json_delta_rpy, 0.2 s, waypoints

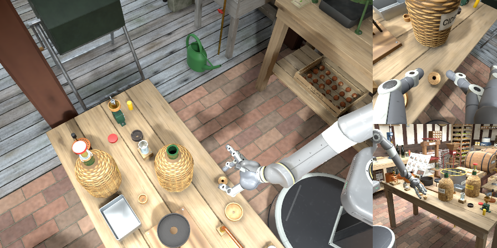R 587 278 84, 68 16 -72, 27 -96 4, 54, tips 0 -39 176, 30 125 157, 0 38 178, -30 124 157. Base. Camera 506 721 1249, 26 -43 -86, -86 -51 0

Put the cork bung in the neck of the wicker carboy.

{"arm": {"position": {"x": -0.7, "y": -0.5, "z": -8.1}, "rotation": {"roll": 0.1, "pitch": 0.0, "yaw": 0.0}, "thumb": {"thumb_x": 0.0, "thumb_y": -0.2, "thumb_z": -0.1}, "index": {"index_x": 0.0, "index_y": 0.1, "index_z": -0.1}, "middle": {"middle_x": 0.0, "middle_y": 0.1, "middle_z": -0.1}, "ring": {"ring_x": 0.0, "ring_y": -0.2, "ring_z": 0.4}}, "base": {"forward": -0.1, "left": 0.0, "turn_left": 0.0}}
